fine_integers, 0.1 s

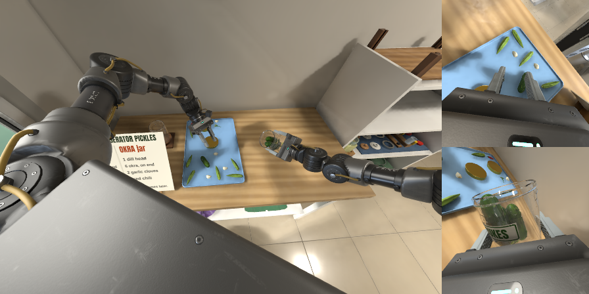R 634 2 160, 49 77 -42, 70 -7 71, 83. L 510 280 140, -23 -61 -76, -95 31 4, 42. Base. Head 26 53. Camera 117 34 719, 54 26 -80, 43 -90 0
63434,217,15968,-15184,-21020,-16631,8309,50964,28036,13964,14808,-20154,4994,4171,0,0,0,4491,9335

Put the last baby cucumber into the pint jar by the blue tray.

63400,127,16093,-15172,-21009,-16656,7000,47911,31334,10030,12215,-20235,5374,4171,1,1,-2,4482,9327
